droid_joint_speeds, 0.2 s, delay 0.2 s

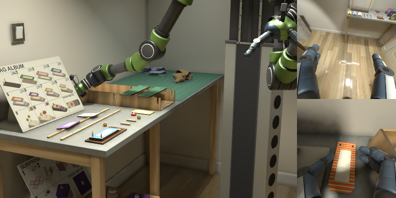R joints 75 24 48 63 -45 23, 329 -853 27, 22 -79 -57, -92 -36 14, 58, tips 0 -38 138, 12 37 139, -12 37 139. L joints 43 3 142 57 -97 82, 490 417 396, 76 31 -57, 38 -92 1, 126, tips 0 75 145, 12 -74 147, -12 -74 147. Torso joints 696. Base. Camera 1527 956 547, -69 -68 -24, -70 71 0

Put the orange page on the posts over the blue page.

[-0.08, 0.02, -0.15, 0.16, 0.39, 0.09, 0.45, 0.000, -0.025, 0.030, 0.000, 0.025, 0.030, 0.000, 0.019, 0.030, 0.00, 0.00, 0.00, 0.00, 0.00, 0.00, 0.00, 0.000, 0.000, 0.000, 0.000, 0.000, 0.000, 0.000, 0.000, 0.000, 0.000, 0.000, 0.000, 0.00]
